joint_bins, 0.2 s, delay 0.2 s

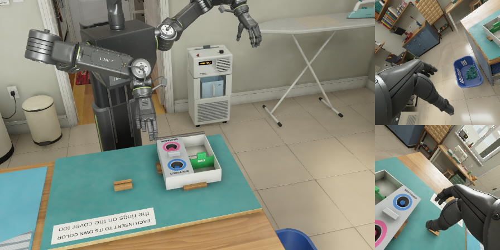R joints 124 32 -123 110 74 -72 101, 544 -140 199, 0 0 -100, 92 -38 0, 50, tips 12 8 105, 20 70 105, 6 70 106, -9 34 55, -18 33 50. L joints 54 117 -31 118 108 -68 14, 360 441 328, 0 0 -100, -100 0 0, 81, tips 13 10 103, 18 -89 104, 3 -90 105, -11 -90 102, -24 -88 86. Torso joints 747. Base. Camera 1364 -559 797, -70 48 -53, 58 82 -3

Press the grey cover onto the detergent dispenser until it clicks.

done
